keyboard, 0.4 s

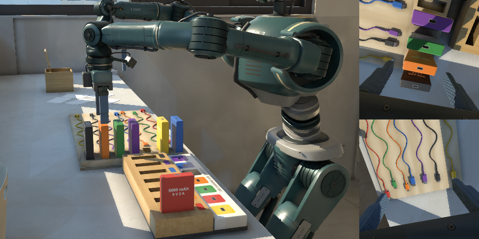R -256 244 1688, 2 99 -11, -96 -1 -27, 110. L -200 296 1208, 1 100 0, 27 0 -96, 86. Base. Camera 431, 0 25 97, 100 -1 0

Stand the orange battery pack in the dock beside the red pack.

L> a1 f34 s2
